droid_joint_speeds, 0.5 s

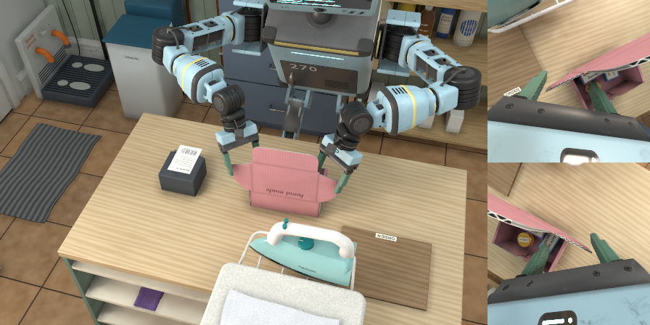R joints 138 37 -101 98 -85 64 -161, 592 -125 175, 29 27 -92, 67 -74 -1, 80. L joints 138 37 -101 100 -87 65 -153, 587 118 175, 31 -25 -92, -61 -79 2, 80. Torso joints 333. Base. Camera 1638 224 1363, -65 -22 -73, -28 96 -4

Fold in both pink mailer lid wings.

[0.03, -0.09, -0.01, -0.10, 0.12, 0.19, -0.04, 0.64, 0.03, -0.10, -0.01, -0.11, 0.13, 0.19, -0.05, 0.76, 0.000, 0.000, 0.000, 0.000]
